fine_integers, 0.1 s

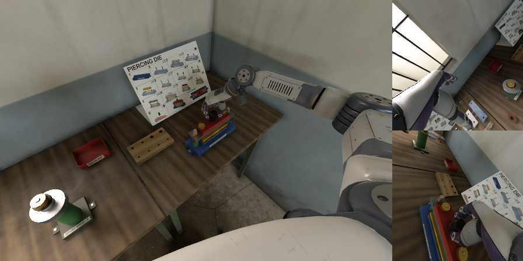R 575 -272 996, -1 -1 -100, 49 87 -1, 19, tips 14 29 124, 24 63 126, 6 63 125, -10 40 60, -21 40 55. L 357 515 1380, 0 0 -100, -100 0 0, 96, tips 15 12 123, 21 -106 124, 4 -106 125, -13 -107 122, -28 -104 102. Base. Head -20 51. Camera 121 -27 1519, 60 -22 -77, -35 -94 0
57465,-27165,99601,-7878,-30356,106,1927,1398,2877,12413,2385,6341,12558,582,6268,12492,-965,3980,6014,-2075,3978,5455,35735,51514,137987,-22208,22220,-14,9600,1503,1198,12309,2111,-10565,12424,399,-10619,12530,-1255,-10691,12154,-2815,-10436,10223,0,0,0,-3542,8832

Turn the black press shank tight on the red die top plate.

57417,-27040,99601,-13434,-28421,102,477,1756,4366,12004,2225,5454,12275,567,5632,12230,-972,3978,5884,-2075,3978,5255,35771,51525,137985,-22209,22217,10,9600,1500,1197,12309,2112,-10565,12424,399,-10619,12530,-1257,-10691,12154,-2817,-10436,10223,-5,-4,-1,-3534,8832
